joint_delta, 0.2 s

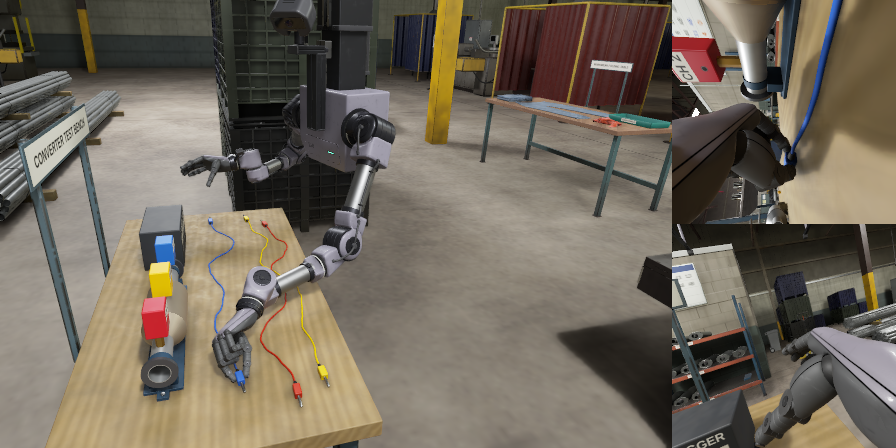R joints -38 43 136 -44 -44 135, 412 -346 198, 83 31 -47, 50 -78 37, 96, tips 15 -12 123, 26 105 124, 5 106 125, -16 106 122, -40 102 103. L joints 25 14 59 -48 -38 11, 638 521 16, 12 79 -60, -99 2 -17, 3, tips 14 -32 124, 21 -56 126, 5 -43 72, -11 -40 64, -27 -37 58. Torso joints 440. Base. Camera 922 1277 708, -53 -75 -39, -82 57 2

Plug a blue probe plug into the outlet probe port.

R500499500500500499500 L500500506506496493497t504482494i499518492m500500497r500500497l500500498 B500500500
